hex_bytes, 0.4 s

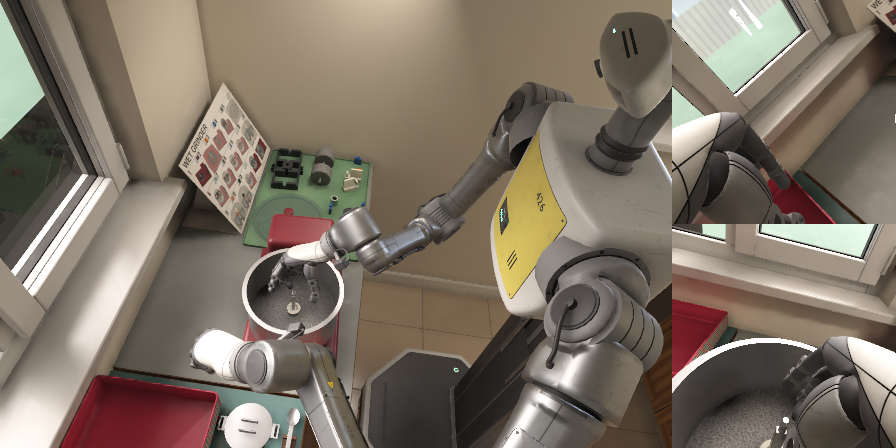R -28 892 548, -11 93 -35, -95 0 31, 65, tips 11 4 134, 21 104 136, 3 66 123, -11 44 71. L -159 829 348, -16 98 8, 88 18 -44, 14, tips 15 -29 134, 16 -72 136, 7 -47 80, -11 -43 71. Base. Camera 1101, 6 76 65, 100 -8 0

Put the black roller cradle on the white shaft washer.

8008008008008008000007F97D67F682581A7F58208FE823800800800800800800800800800DD9800800800800800800800800800800800800800800800
